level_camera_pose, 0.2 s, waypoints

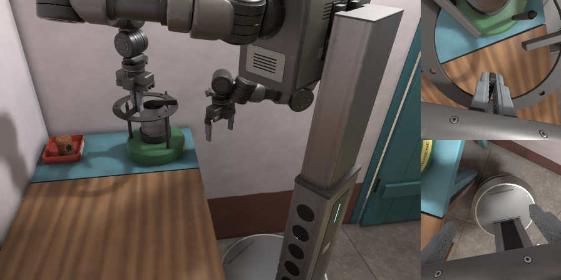R 49 661 1083, 0 100 0, 71 0 71, 110. L -223 491 949, 0 100 -1, 91 0 -41, 8. Base. Camera 756, 1 54 84, 100 -2 0
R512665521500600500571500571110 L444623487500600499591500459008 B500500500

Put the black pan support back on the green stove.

L445623501500600500591500459000
